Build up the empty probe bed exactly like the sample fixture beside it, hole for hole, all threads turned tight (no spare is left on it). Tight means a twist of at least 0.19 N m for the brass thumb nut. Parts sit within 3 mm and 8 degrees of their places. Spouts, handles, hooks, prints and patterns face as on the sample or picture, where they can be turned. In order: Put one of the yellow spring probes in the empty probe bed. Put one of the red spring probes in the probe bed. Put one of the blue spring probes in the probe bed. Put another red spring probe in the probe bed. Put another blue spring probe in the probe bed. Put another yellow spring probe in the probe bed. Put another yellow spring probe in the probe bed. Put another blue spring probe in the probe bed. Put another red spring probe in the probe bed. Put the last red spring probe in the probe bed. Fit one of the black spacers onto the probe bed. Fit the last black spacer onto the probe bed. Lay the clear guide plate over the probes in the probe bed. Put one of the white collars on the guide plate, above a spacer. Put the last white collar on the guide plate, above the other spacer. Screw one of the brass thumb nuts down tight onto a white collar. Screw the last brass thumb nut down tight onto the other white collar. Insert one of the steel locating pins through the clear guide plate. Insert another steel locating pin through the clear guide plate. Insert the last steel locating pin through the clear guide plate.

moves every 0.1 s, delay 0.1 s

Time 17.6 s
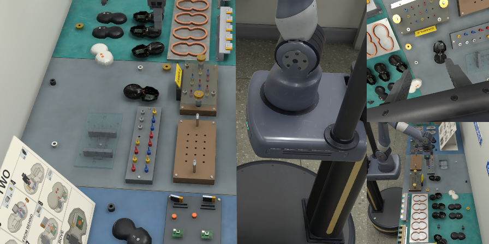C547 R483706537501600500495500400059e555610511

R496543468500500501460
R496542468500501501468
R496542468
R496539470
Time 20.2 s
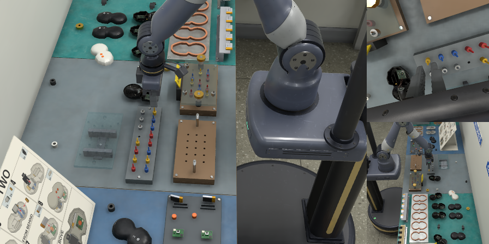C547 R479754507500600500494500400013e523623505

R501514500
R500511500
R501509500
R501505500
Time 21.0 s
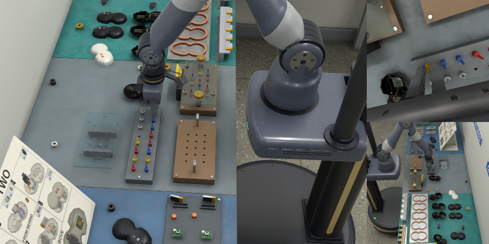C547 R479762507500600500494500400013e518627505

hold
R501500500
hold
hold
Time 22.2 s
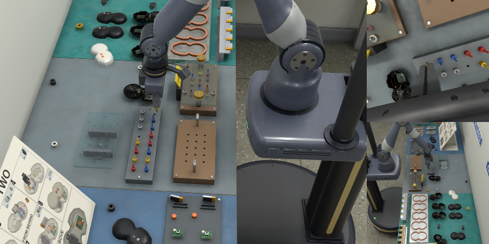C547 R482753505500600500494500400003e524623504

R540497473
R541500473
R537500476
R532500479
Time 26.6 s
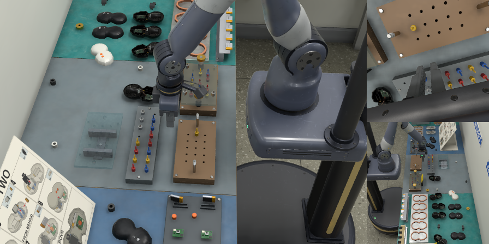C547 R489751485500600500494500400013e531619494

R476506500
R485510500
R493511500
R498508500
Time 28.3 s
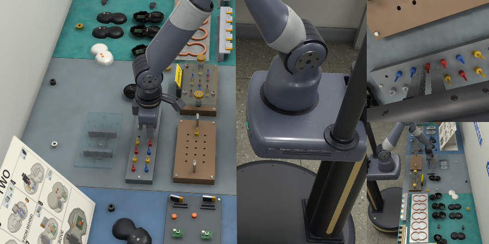C547 R477762485500600500494500400013e517629492

hold
hold
hold
hold
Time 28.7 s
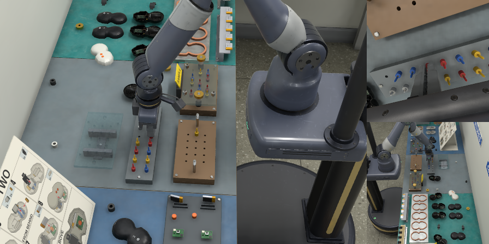C547 R477762485500600500494500400003e518629492

R500496501
R500491501
R501486501
R503481500
R511478497
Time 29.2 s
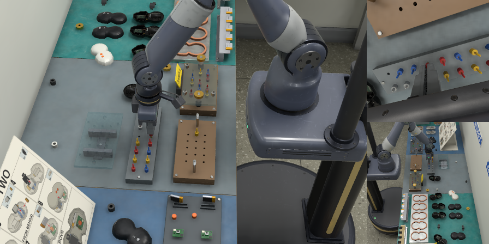C547 R477758485500600500494500400003e520627492

R521477493
R535485488
R544494485
R543499486
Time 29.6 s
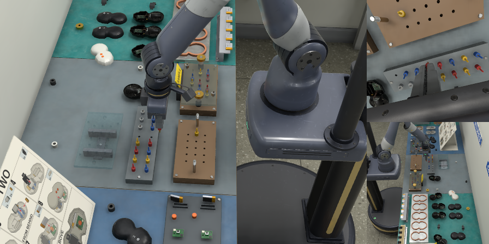C547 R486750481500600500494500400003e531620492

R540500487
R534502489
R527505491
R519509494
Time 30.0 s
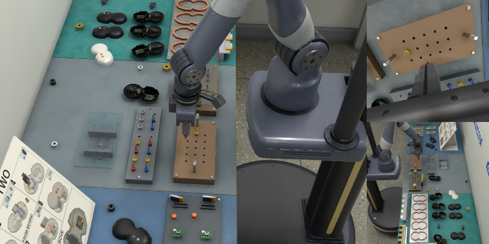C547 R503750475500600501494501400003e539616489

R511512497
R505510499
R502507500
hold
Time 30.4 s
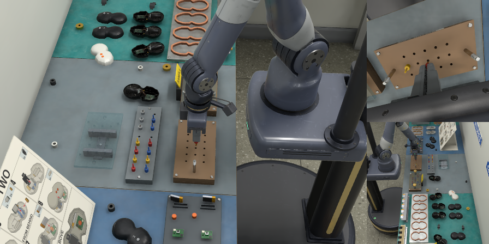C547 R508754473500600501494501400003e538617486

hold
hold
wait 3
R500502501
R499503501
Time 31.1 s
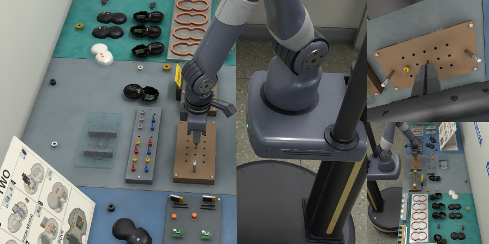C547 R508755473500600500494500400003e537618486

R499504501
R500505500
R501507500
R501509501
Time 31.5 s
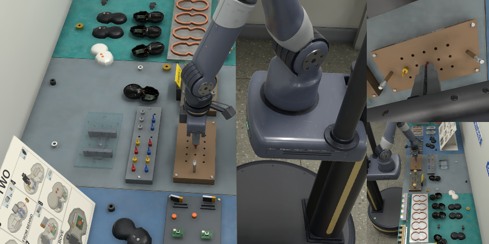C547 R508757473500600501494501400003e535619485

R500510501
R500509501
hold
hold
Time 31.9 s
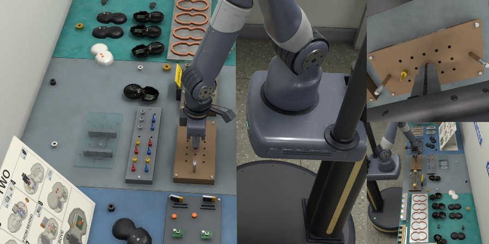C547 R508760473500600500494500400003e532621484

R500503500499500500510
hold
hold
hold
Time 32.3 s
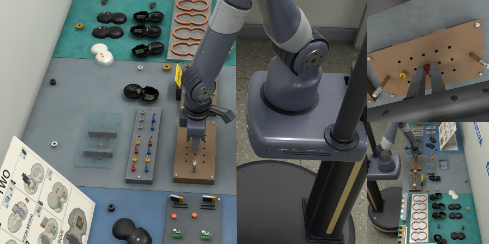C547 R508761473500600500494500400013e531622483

R501498501
R501491501
R499483501
R491476500
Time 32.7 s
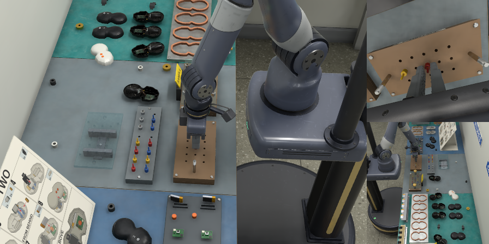C547 R508759473500600500494500400013e532621484

R480475498
R467484496
R456494495
R455500495
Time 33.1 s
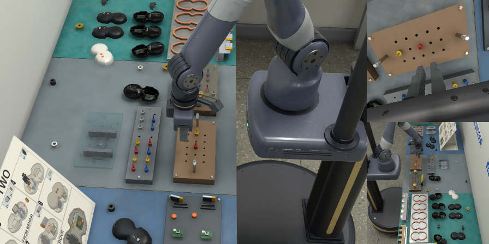C547 R497751472500600499494499400013e537617488

R460500496
R466501497
R472504498
R481508498
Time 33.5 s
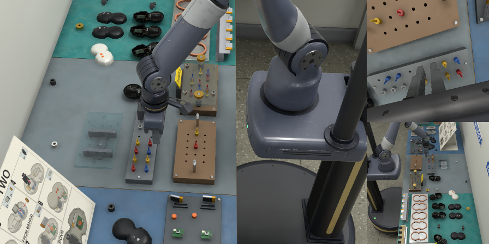C547 R480751470501600500494500400013e527623487

R489511499
R496510500
R499506501
R501502501
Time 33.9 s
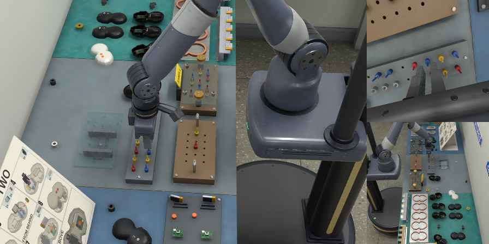C547 R476756470500600500494500400013e522627485

hold
hold
hold
R500505501
R500511501
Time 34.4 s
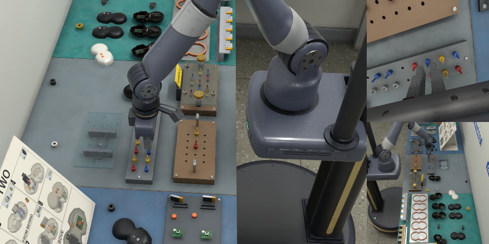C547 R476756470500600500494500400013e521627485

R500513500
R501511500
R501507501
hold
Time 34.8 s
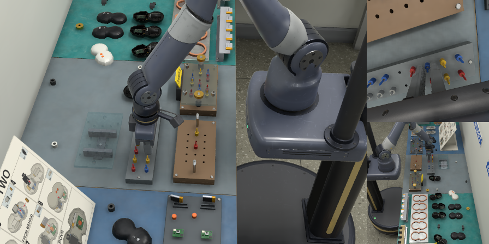C547 R476761470500600500494500400013e518630484

hold
R501499501500500501487
hold
hold
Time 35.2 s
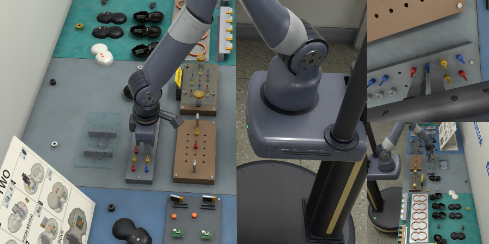C547 R476762470500600500494500400006e518630484

R500499500
hold
R501496500
R501491501
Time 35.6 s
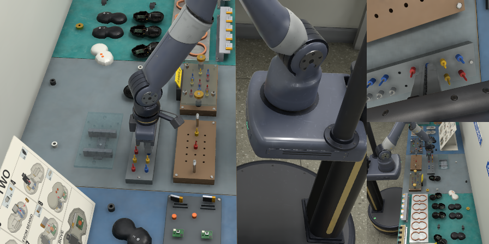C547 R476761470500600500494500400003e518630484

R501485501
R503483502
R516488506
R530495512
